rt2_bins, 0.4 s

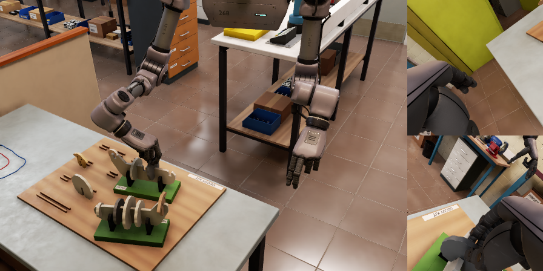R 395 -250 152, -1 12 -99, -7 99 12, 2, tips 16 39 123, 21 58 125, 5 56 124, -12 43 56, -28 40 51. L 445 240 231, 5 -1 -100, -96 26 -5, 96, tips 15 12 123, 26 -105 124, 5 -106 125, -11 -40 66, -27 -38 60. Base. Camera 1378 226 983, -79 -23 -56, -26 96 -3

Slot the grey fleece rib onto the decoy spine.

0 127 132 115 128 128 128 255 128 128 128 128 128 128 128 128 128 128 128 128 128 128 128 128 128 128 128 128 128 0 128 128 128 128 128 128 128 128 128 128 128 128 128 128 128 128 128 128
